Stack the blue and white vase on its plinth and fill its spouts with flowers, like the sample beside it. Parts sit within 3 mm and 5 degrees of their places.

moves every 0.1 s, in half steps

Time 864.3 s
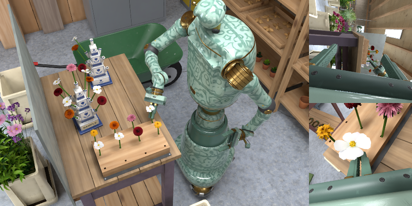C548 R480842527475564427407506537006e481814638 L577885512417481448511402518110e634823530

R489422507504504501500e471466486
R467426520508512503500e469460493
R447442536512520502500e470460502
R426450552512524502500e472458518
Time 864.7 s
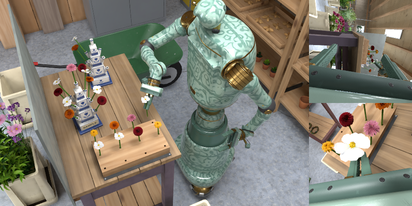C548 R471826533467568434412502547006e475806637 L577885512417481448511402518110e634823530

R417456562514524503500
R411458564514524503500
R408460567514524503500
R408464567511524504500
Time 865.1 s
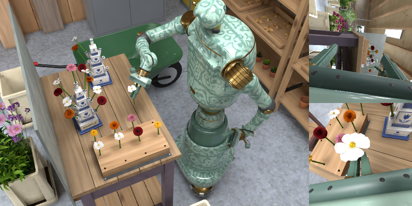C548 R455818545456572446420496560006e470797644 L577885512417481448511402518110e634823530

R408464569511524504500
R409462570511524504500
R411462570513524505500
R411464570514524503500
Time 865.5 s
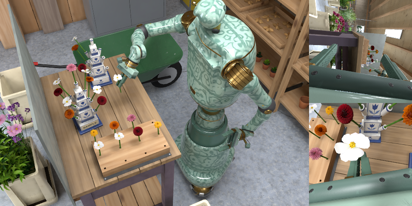C548 R434810561445575463433487573006e468789651 L577885512417481448511402518110e634823530

R413464571512524502500
R413462573511526504500
R414462575513526505500
R414464574514528503500
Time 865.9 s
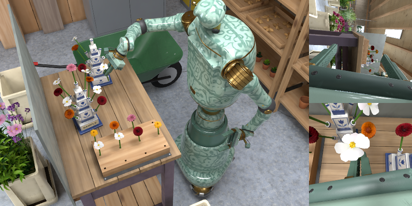C548 R415802577438576480448479583006e466781655 L577885512417481448511402518110e634823530

R416464574514528503500
R416464576514528503500
R416466576516528503500
R417470579516532502500
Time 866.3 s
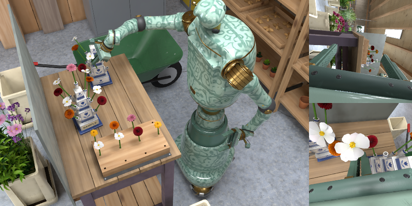C548 R399796591435576499464471589006e465775654 L577885512417481448511402518110e634823530

R420474576516532502500
R435482564516530502500
R453494549515526501500
R474510531510518501500
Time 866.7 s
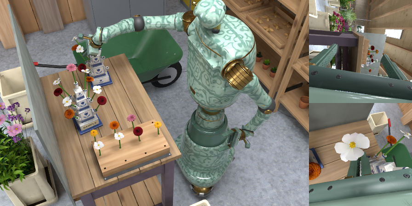C548 R385792606438575523485460590006e463771648 L577885512417481448511402518110e634823530

R489522519506510502500
R496518511
hold
hold
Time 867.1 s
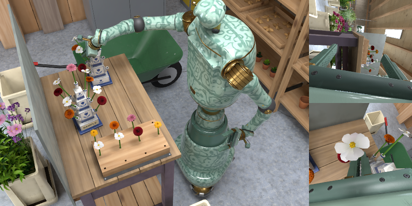C548 R384795608438574526488458590006e463772647 L577885512417481448511402518110e634823530

hold
hold
R497506503
R494514504
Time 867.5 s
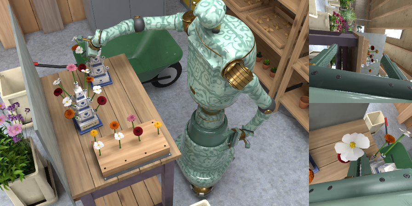C548 R383795608438574526488458590006e463772647 L577885512417481448511402518110e634823530

R495518507
R501518509
R506522513
R508528513
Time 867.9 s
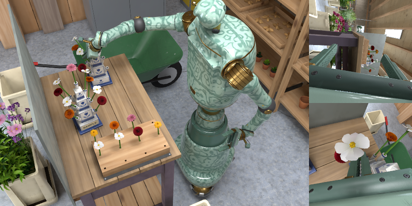C548 R383800610438574526488458590006e464774649 L577885512417481448511402518110e634823530

R507530515
R506526513499500497500e505504517
R506516508
hold
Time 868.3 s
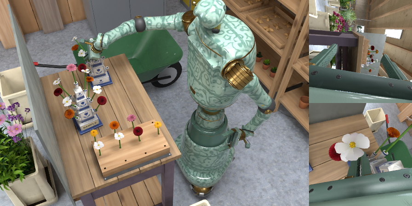C548 R385805613439575525487459590006e465776653 L577884512417481448511402518110e634823530

hold
hold
R500498500500500500517
hold
hold
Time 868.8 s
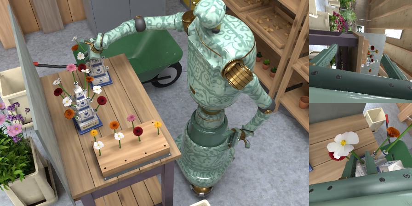C548 R385805613439575525487459590023e465776653 L577885512417481448511402518110e634823530

hold
R508490496
R522472491
R535458485
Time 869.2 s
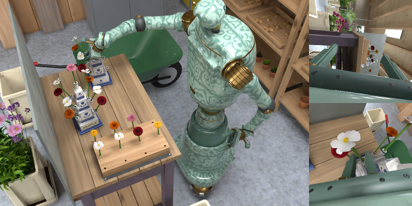C548 R387803612439575525487459590023e465775653 L577885512417481448511402518110e634823530

R541456481497498501500
R543472469493492502500
R549496452489486500500
R558516433485482499500
